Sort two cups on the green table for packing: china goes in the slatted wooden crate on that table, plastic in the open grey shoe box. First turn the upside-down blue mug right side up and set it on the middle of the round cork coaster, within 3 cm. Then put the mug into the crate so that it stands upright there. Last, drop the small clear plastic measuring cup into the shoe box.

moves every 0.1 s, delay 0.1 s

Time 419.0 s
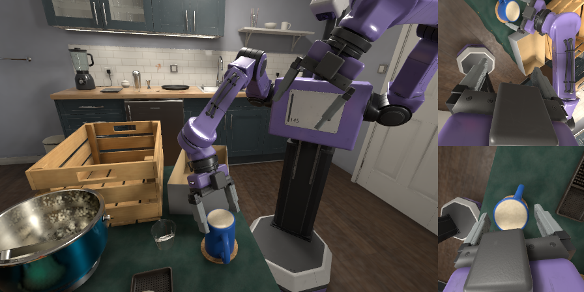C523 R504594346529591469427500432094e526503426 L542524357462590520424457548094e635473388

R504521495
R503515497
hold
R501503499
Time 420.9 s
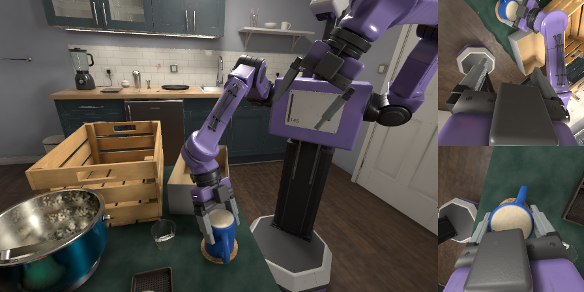C523 R505598345529591469427500432078e526505425 L541524356462590520424457548094e635473388

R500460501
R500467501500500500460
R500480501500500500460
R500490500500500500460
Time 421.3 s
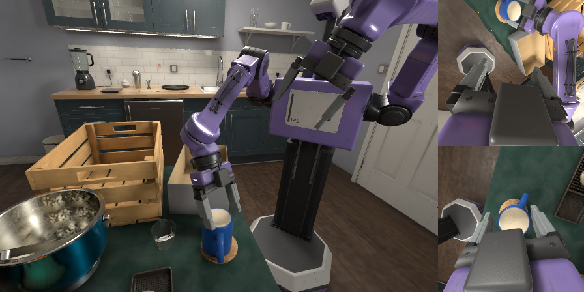C523 R505586345528591469427500432079e528499427 L542524357462590520424457548094e635473388

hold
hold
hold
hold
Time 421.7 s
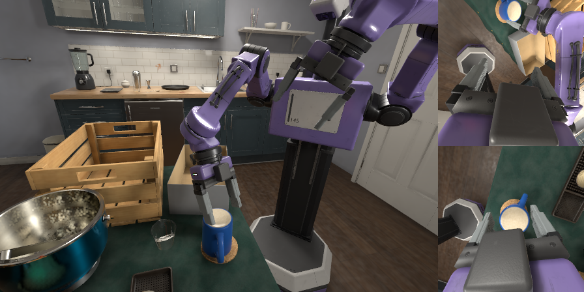C523 R505585345528591469427500432079e528499428 L542524357462590520424457548094e635473388

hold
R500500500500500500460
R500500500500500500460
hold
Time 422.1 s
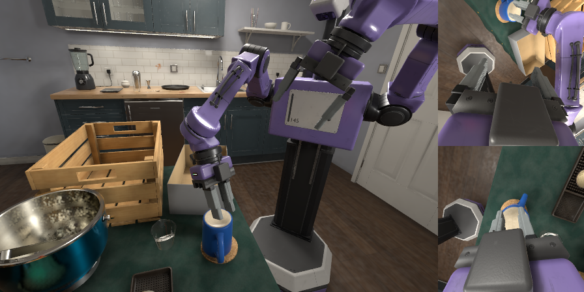C523 R505585345528591469427500432000e528499428 L542524357462590520424457548094e635473388

hold
R498499502500500500540
R495498505500500500540
R491497508500500500540
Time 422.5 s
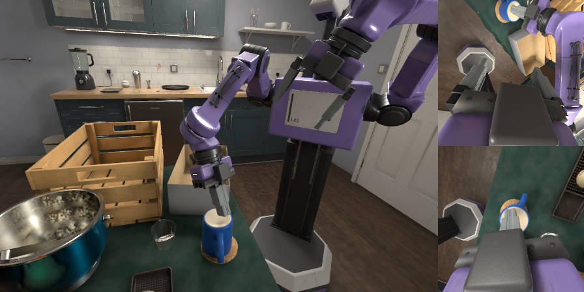C523 R505585345528591469427500432016e528499428 L542524357462590520424457548094e635473388

R488497510500500500540
R489497510500500500540
R490499509500499500525
R494499506
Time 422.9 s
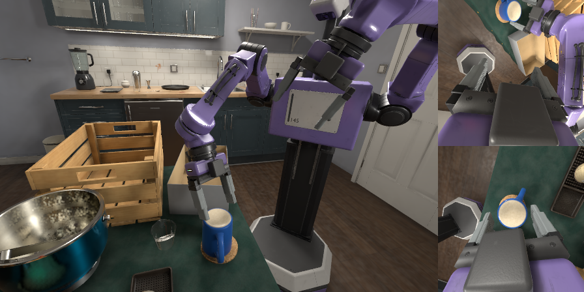C523 R502584348528591469427500432093e526497429 L542524357462590520424457548094e635473388

hold
hold
hold
R500503500
R501506499
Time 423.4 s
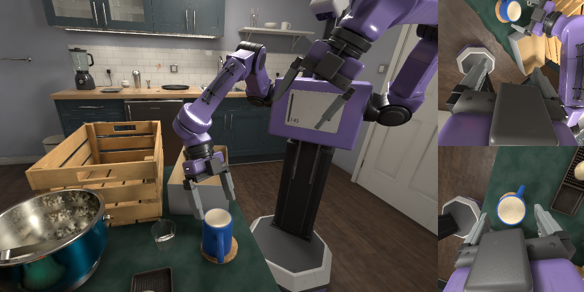C523 R500584349529591469427500431094e525497430 L542524357462590520424457548094e635473388

R502513498
R503519496
R505525494
R506529493
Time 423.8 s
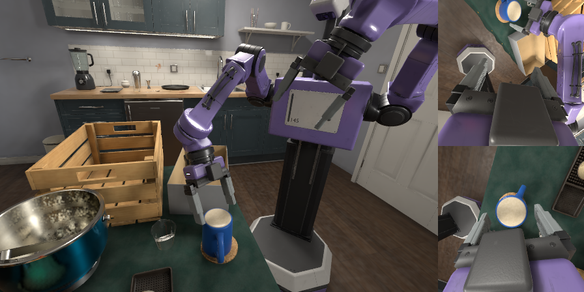C523 R501589348529591469427500431094e525500428 L542524357462590520424457548094e635473388

R506531494
R505528494
R504522495
R503516497
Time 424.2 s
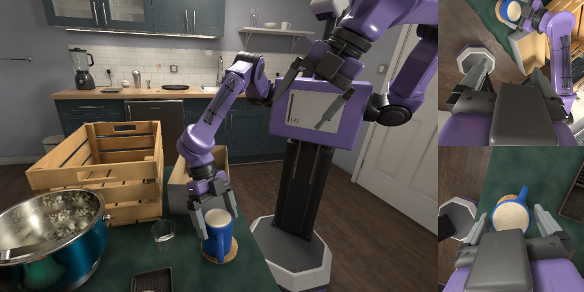C523 R503597346529591469427500431094e524504426 L542524357462590520424457548094e635473388

R502509498
hold
hold
R500500500500501500460
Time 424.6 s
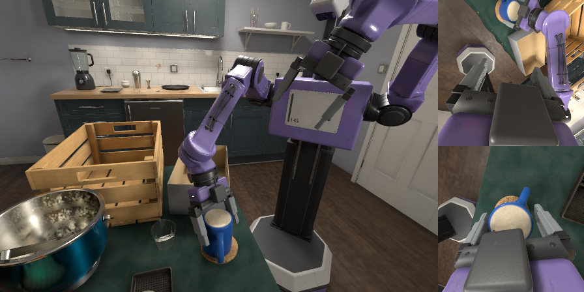C523 R503600345529591469427500431094e524507425 L542524357462590520424457548094e635473388

R500500500500501500460
R500500500500500500460
R500500500500500500490
R500500500500500500490
R500500500500500500490
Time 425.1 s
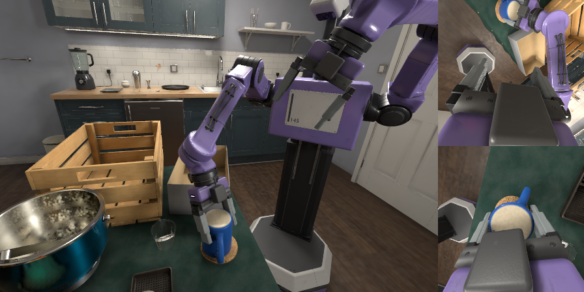C523 R504600345529591469427500432077e524507425 L542524357462590520424457548094e635473388

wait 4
R500492500e504497499
R500484500
R500470500
R500461501
R500460501
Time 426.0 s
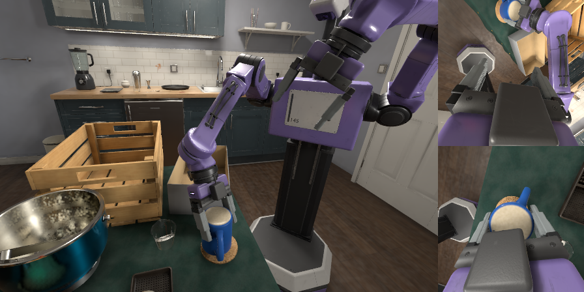C523 R503595345529591469427500432077e525503426 L542524356462590520424457548094e635473388

R500466501
R500478500
R500488500
hold
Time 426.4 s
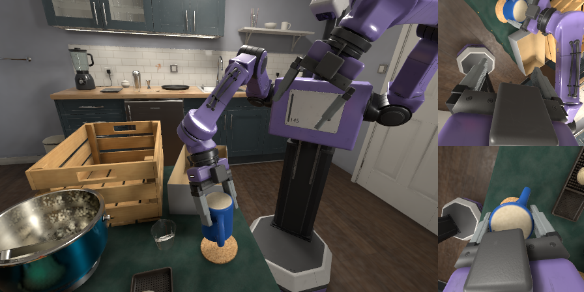C523 R503586346528591469427500432077e526499428 L542524357462590520424457548094e635473388

hold
hold
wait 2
R501497501499501498500 L500500500500500501500
R503494502498502496500 L500499500501500502500
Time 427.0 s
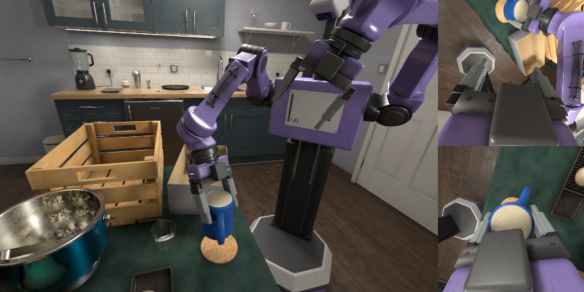C523 R503585345529591469427500432077e526499428 L542524357462590520424457548094e635473388

R506489503497504491500 L500499499502500503500
R508484505495506487500 L499498498504499504500
R510480507493508483500 L498498497505499506500
R512477508492509480500e483483520 L498498496505499507500
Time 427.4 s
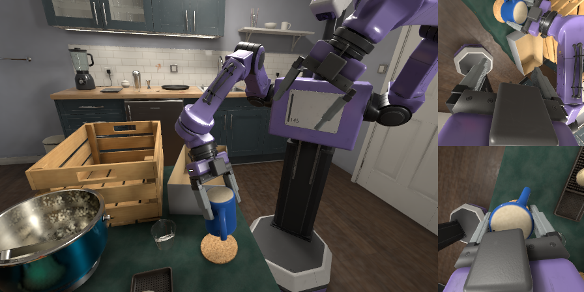C523 R506581347537585463423506436077e523496432 L541524356458588523425452546094e637473386

R512474508491510479500 L498498496505499508500
R513473509491510478500 L498498496506499508500
R512472509490511478500 L498499496506499508500
R512472509490511477500 L498498496506499508500
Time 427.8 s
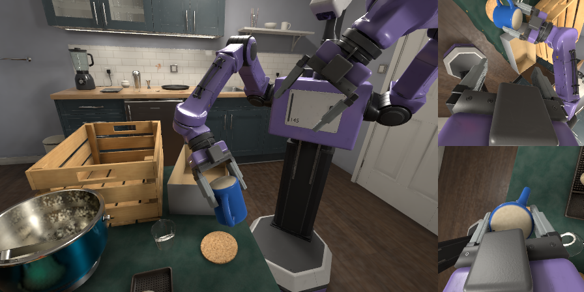C523 R509573349551571451419518444077e517490439 L541524354450582528429443542094e640475383

R512472509490511477500 L498498496506499509500
R511472509490510477500 L498497495506499509500
R512472509490510477500e478495529 L498498495506499509500
R511472509490510477500 L498498495506498508500
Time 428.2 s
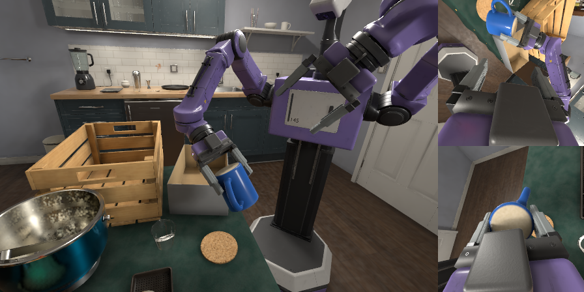C523 R512566352559554439419532450077e511488446 L540523353443576531434435538094e642476380

R510472509490511477500 L498498496506499508500
R510471509490511477500 L498497496506499508500
R509471510491510477500 L498497496506499508500
R509471510491510477500 L498497495506499508500
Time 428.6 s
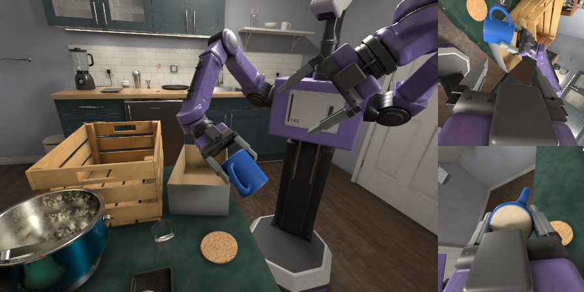C523 R515557355561532428424547456077e503487455 L539522352437569535440427533094e645479377

R509472510491510478500e479506529 L498497495506499508500
R509472510490510478500e480508529 L499497495506499509500
R508471510490511478500e481510528 L499498496506499509500
R508471510490511477500e481513527 L499498495506498509500
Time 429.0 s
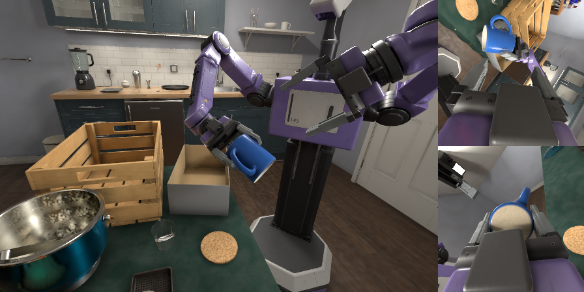C523 R518547358557507418433562459077e495489467 L538522350429559539447419527094e649482372

R508472511490511477500 L499498496506499508500
R507472511490510477500 L498497495506499508500
R506473511490510478500 L498497495506499508500
R506473511490510478500 L498497495506499508500
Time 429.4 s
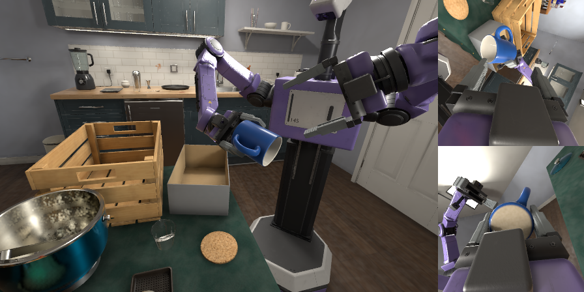C523 R520539361546486412445573460077e489494475 L538521348424550542455413521094e651485369

R506473512490511478500 L499497495506499508500
R506473512490511478500 L499497496506499508500
R506474512490510478500 L498498497506499508500
R505475511491509479500 L496499500506499508500
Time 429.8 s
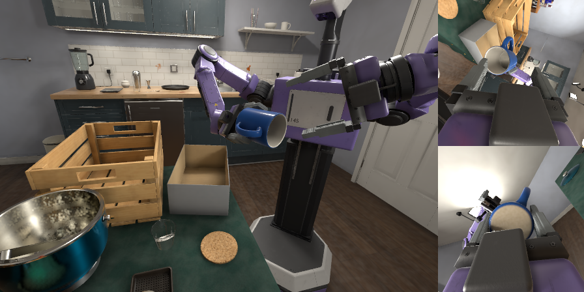C523 R522531364532470410457580458077e485499479 L537520347420542543461409516094e653488367

R504479509492508482500 L493501505505499507500
R503483507494507486500 L491502511504499505500
R502489505 L490503514502499503500
R501494504497502496500 L491504514
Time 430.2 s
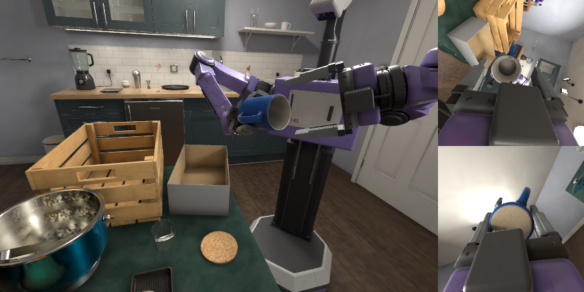C523 R523525367517458411470584455077e482504481 L535521348417534544468406510094e654491364

L494503511500500501500
R501498501499500499500
hold
hold
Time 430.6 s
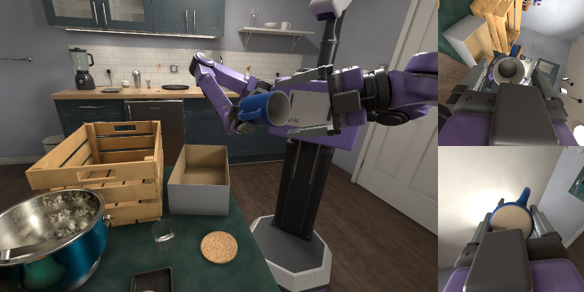C523 R523524368515457411471584454077e482505481 L533522351416532544469406510094e653491364

R501499500
hold
L500500501
L498501503
L496503507
L493505512
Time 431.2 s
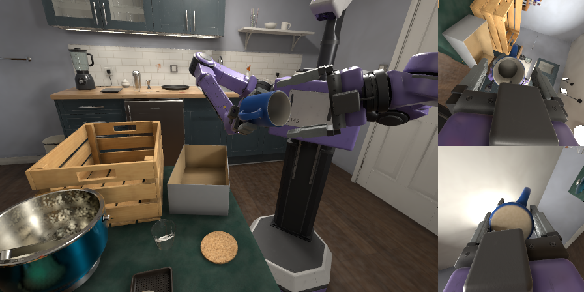C523 R523524368515457411471584454077e482505481 L533522352416532544469406510094e653491364

L490507517
L487508521
L486508523
L487506522
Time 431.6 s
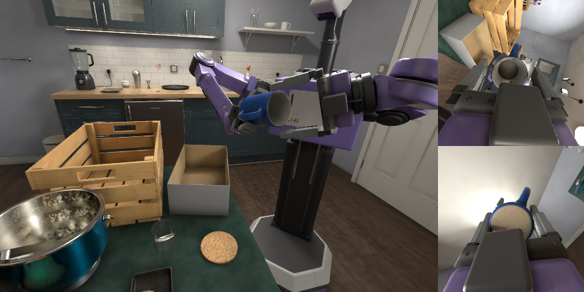C523 R523524368515457411471584454077e482505481 L529524357416532544469406510094e651491365

L489505518
L492504514
L495503509
R500499500 L498501505
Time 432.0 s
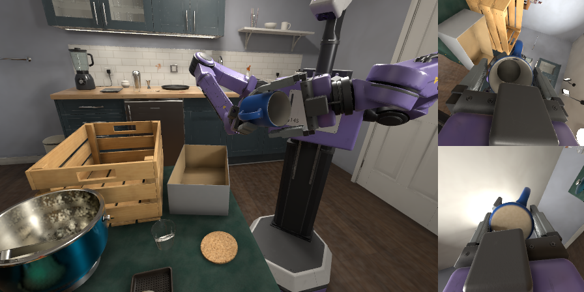C523 R523524368515457411471584454077e482505481 L526526362416533544469406510094e649490365

hold
hold
L501499500501500500460
L500499500501500500460
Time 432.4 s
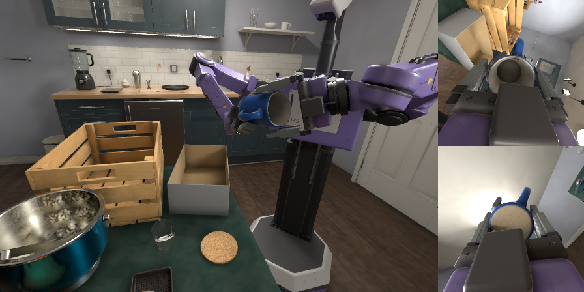C523 R523524368515457411471584454077e482505481 L525526363416532544469406510094e649490365

L500500500500500500460
L500500500500500500490
L501500500500500500490
L501500500500500500490
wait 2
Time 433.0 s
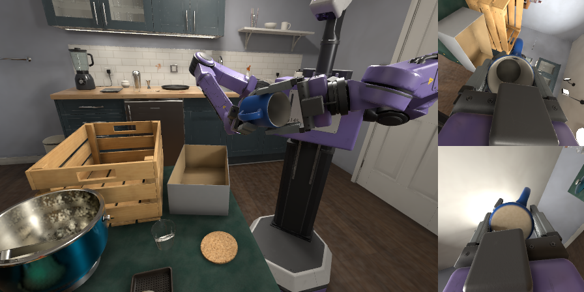C523 R523524368515457411471584455077e482505481 L525526363416532545469405510081e649491365

hold
hold
R500499501499500500517
hold
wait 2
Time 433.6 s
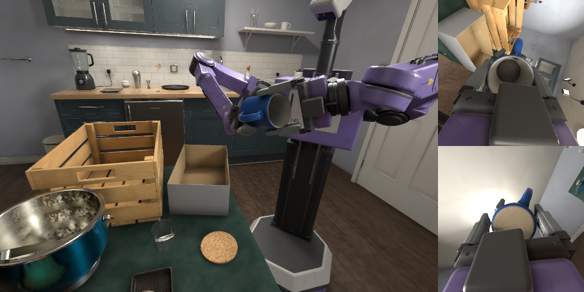C523 R523524368515457411471584454094e482505481 L525526363417533545469406510081e649490365

R499501502
R497502506 L501498498
R492504513 L503497495
R487507522e498503524 L506497491
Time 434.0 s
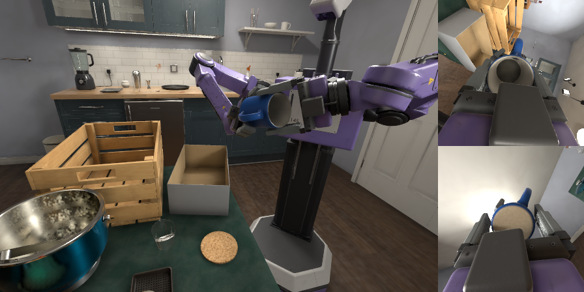C523 R523524368515457411471584454094e482506481 L526526363417532545469406510081e649490365

R482511529501499502500e498506534 L506498489499500500500
R480514531502498504500 L505502488496502499500
R481518526503495508500 L501508489492504499500
R483522518504493512500 L495517491488506498500
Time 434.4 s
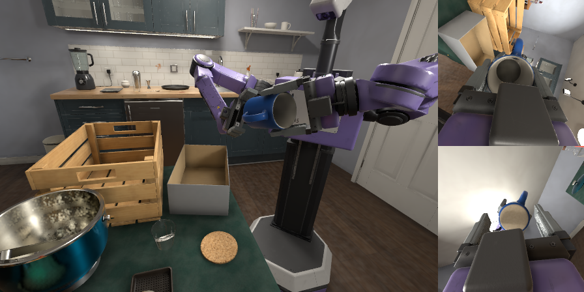C523 R516529378518458411469584455094e481508494 L527526359418535545468406514081e649491365

R486526509506490516500 L491523493485507498500
R488528503507489519500 L487528495483508497500
R490528500508488521500 L486530495482509497500
R490529500509488521500 L486531496482509497500
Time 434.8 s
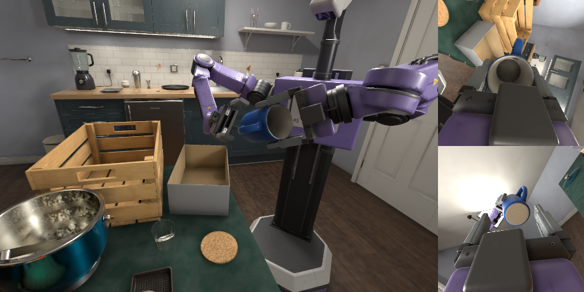C523 R512536380532467411460580456094e481507497 L525533357422544545467411530081e644491365

R490528500509487521500 L486531496481509497500
R490529500509487521500e509479477 L486531496481509497500
R490527499508487521500e510479475 L486531496481509497500
R490524499508487521500 L485531495481509497500
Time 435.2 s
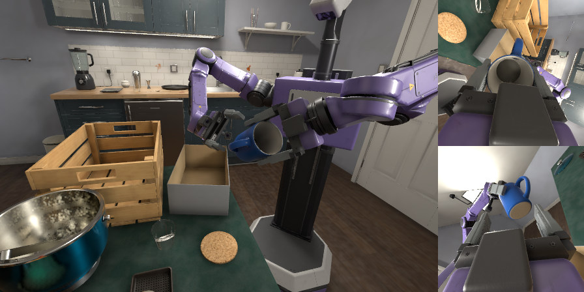C523 R509546380552486416447573456094e484499490 L519545355430558542468422553081e633494366

R490519499508488521500 L485531495481509497500
R490513498508488521500 L485531495481509497500
R491509498508488521500 L486531495481509497500
R491506498508487521500 L486531495481509497500
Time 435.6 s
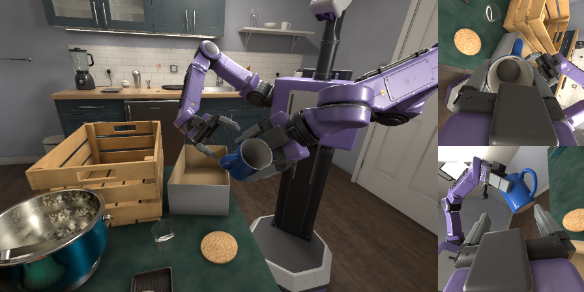C523 R506551379564506423438563453094e488493483 L515555354436568535471436571081e624497368

R491505498508487521500 L486530494481509497500
R490504498508488521500 L486531494481509497500
R489504497508488521500e518483474 L486530494481509497500
R489504498508488521500 L486530494481509497500
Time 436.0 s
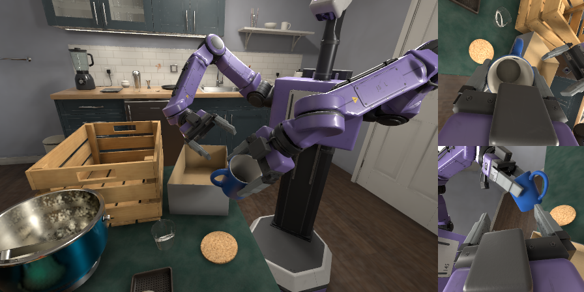C523 R503553378569524432432553449094e492489478 L511564352442576528476451584081e617499370

R489504498508487521500 L486530493481509497500
R488504498508487521500 L485530493481509497500
R488504498508487521500 L485531493481509496500
R487504498508488521500 L485530493481509497500
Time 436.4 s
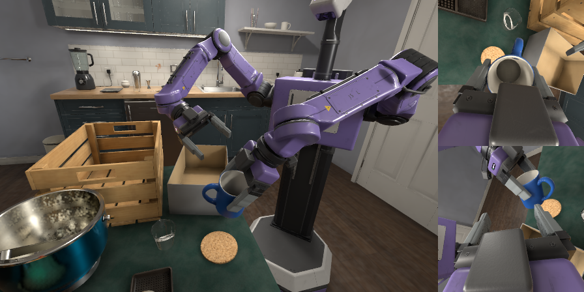C523 R499554377570548447428540443094e499484468 L505575349448584515485473595081e607505375

R488503499508488521500 L486530494481509497500
R488503499508489520500 L487530494482509497500
R490502499507490517500 L489531495484507497500
R492502499505493513500 L491533496488506498500
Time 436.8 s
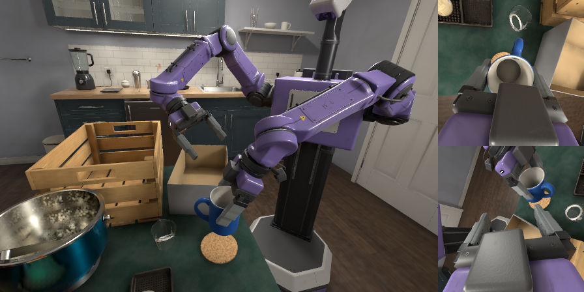C523 R495555377564565458428530437094e503483463 L501583347452588505493491599081e602510378

R495501499503495509500 L494533497492504499500
R497500500 L497532498
L499529499
L500524500
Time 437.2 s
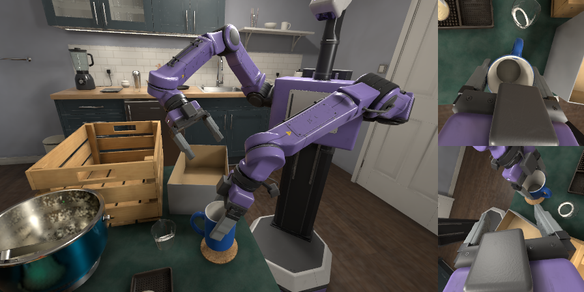C523 R493556377559572464429525434094e506482459 L499594346454589499497500600081e597517380

L500517500
L500510500
L501505501
hold
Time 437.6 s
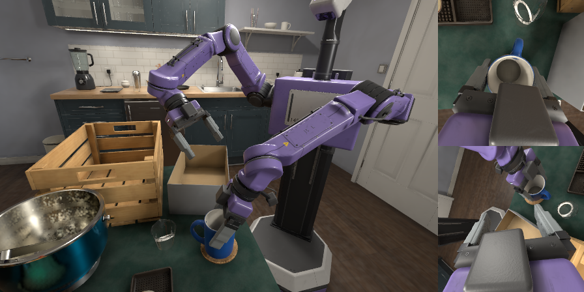C523 R493555377559572464429525434094e506482459 L499599346453588499497500600081e596521380

hold
L501503500
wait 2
L501503500500500500513
hold
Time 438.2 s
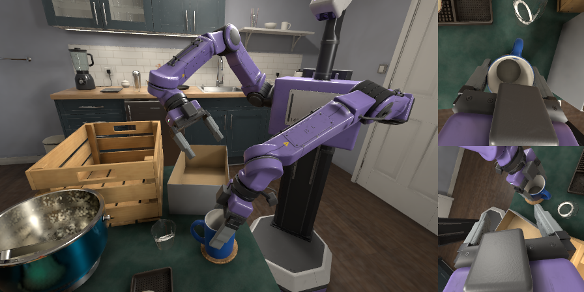C523 R493555377559572464429525434094e506482459 L499599346453588499497500600081e596521380

hold
hold
hold
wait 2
R501502498501499501500 L501495500
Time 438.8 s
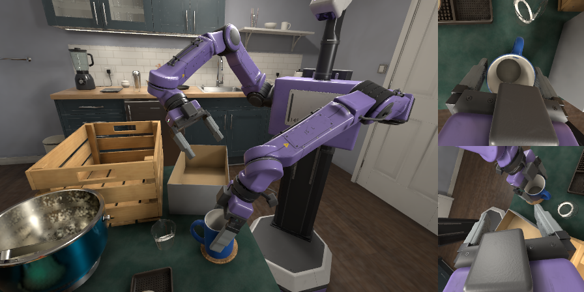C523 R493555377559572464429525434094e506482459 L499600346453588499497500600094e596521380

R502504496501497503500 L503489501
R503507492502495506500e508502484 L507478501
R505510488502492509500 L511468500
R506513483503490513500 L515461499
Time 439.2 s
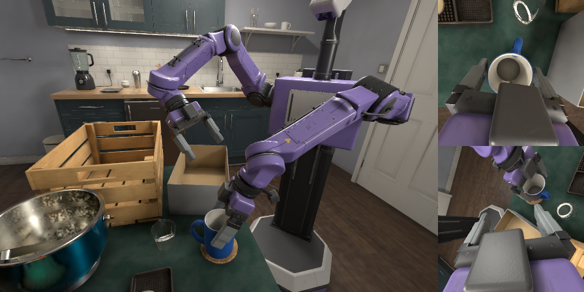C523 R494557375557575467431522431094e507483456 L501595346453588498497500600094e598516379

R508516480504488515500 L519459498
R508517477504487517500 L523465497
R508519476505487517500 L527473496
R508519475504486518500 L530482494
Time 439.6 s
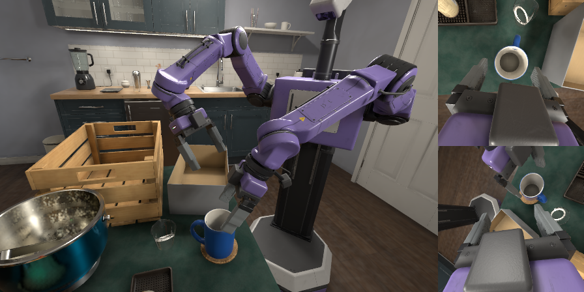C523 R496562369549584476437515424094e511485449 L506584346453588498497500600094e602506379

R507519475505486518500 L533488493
R507519475504486518500 L533491492
R507518475505486518500 L534493493
R507518475504486518500 L534493493
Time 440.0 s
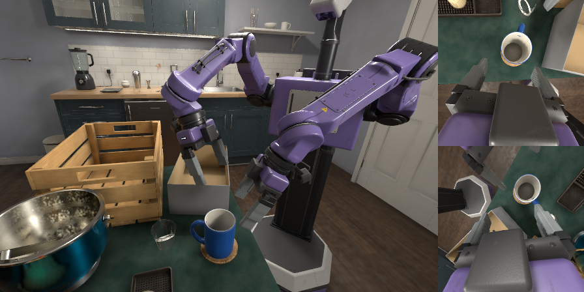C523 R499568361532594488449507415094e520491437 L518580344453588498497500600094e612496377

R507518475504486519500 L534494493
R507521475504486519500 L531494492
R507524475504486518500 L528495493
R506528476504487516500 L522496495
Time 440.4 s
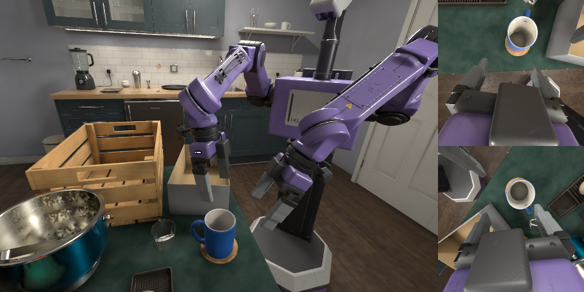C523 R501575353514599496462502408094e527498428 L528578342453588498497500600094e620490375

R505530479504488514500 L516497497
R504527484503491511500e507526486 L509498498
R503522489501494508500e503518491
R502513494500497505500
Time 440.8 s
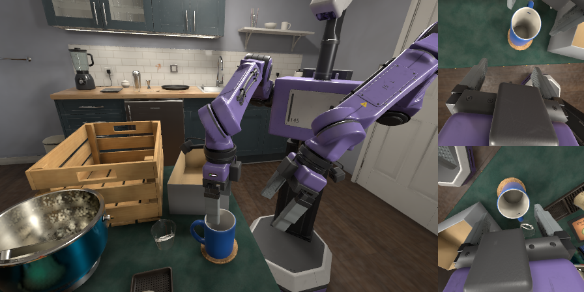C523 R503582347502600501472501404094e530505424 L532577341453588498497500600094e624489374

hold
R500502499
hold
hold
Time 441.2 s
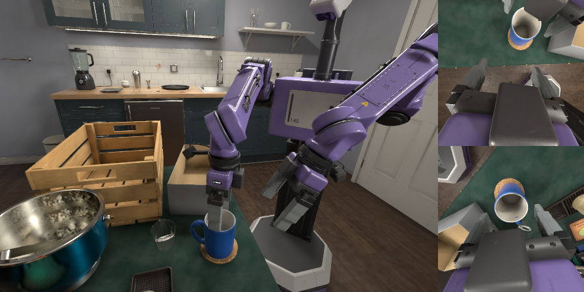C523 R503585346499600500473500404094e530508423 L532577341453588499497500600094e624489374

hold
R500502500
R500506499
R501513499
R501520499e494510497
